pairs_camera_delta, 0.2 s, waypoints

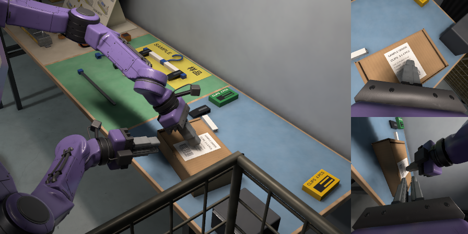R -59 74 1078, 87 -7 49, 22 -84 -50, 13. L 52 66 1138, 56 73 39, -23 59 -78, 0. Base. Camera 1632, 1 -80 -60

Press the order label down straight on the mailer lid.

R: position x=+0 y=+0 z=+0 | L: position x=-19 y=+12 z=-4 rotation rx=+0.0 ry=-0.1 rz=+0.1 | base forward=+0 left=+0 turn_left=+0.0
